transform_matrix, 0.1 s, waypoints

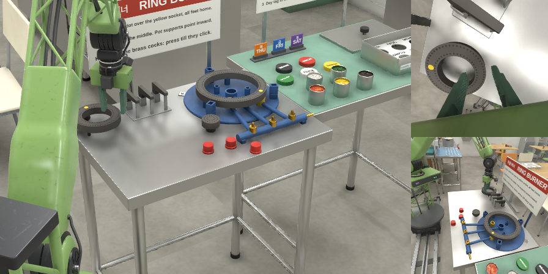R 800 225 862, -1 1 -100, 10 -100 -1, 49. Base. Camera -737 -646 1842, 80 30 -52, 36 -93 0
matrix: 0.995 0.099 -0.007 0.800 0.099 -0.995 0.007 0.225 -0.006 -0.008 -1.000 0.862; gripper: 0.049
base: 0.000 0.000 0.000

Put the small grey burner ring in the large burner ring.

matrix: 0.994 0.109 -0.008 0.800 0.109 -0.994 0.009 0.225 -0.007 -0.010 -1.000 0.842
